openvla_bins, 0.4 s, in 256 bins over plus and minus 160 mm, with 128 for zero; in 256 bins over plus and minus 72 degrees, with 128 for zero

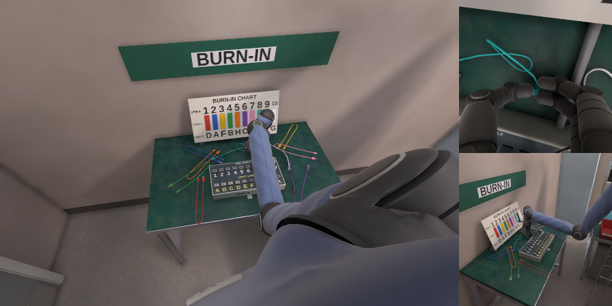R 141 -7 1219, -16 65 75, 96 -9 28, 5, tips 0 -15 158, 15 13 159, -15 13 159. Base. Head -35 50. Camera 952, 0 -64 -77

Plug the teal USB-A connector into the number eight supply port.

128 132 133 128 128 128 11 128 126 130 128 130 129 128 130 129 128 128 128 128 128
